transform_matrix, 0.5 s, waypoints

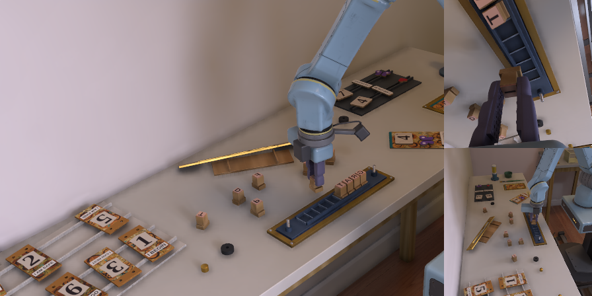R 448 186 86, 1 0 -100, -97 25 -1, 16. Camera -297 951 788, 70 -51 -50, -63 -77 -11
matrix: -0.248 -0.969 0.006 0.448 -0.969 0.248 -0.002 0.186 0.001 -0.006 -1.000 0.086; gripper: 0.016

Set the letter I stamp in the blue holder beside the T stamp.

matrix: -0.002 -1.000 0.004 0.438 -1.000 0.002 -0.006 0.147 0.006 -0.004 -1.000 0.076; gripper: 0.000
